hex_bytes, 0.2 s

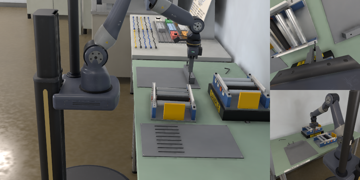R 298 610 1685, -1 100 0, 11 0 99, 9. Base. Camera 756, 2 40 92, 100 -4 0

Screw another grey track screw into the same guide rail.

8027FA877800800800FF2800800800
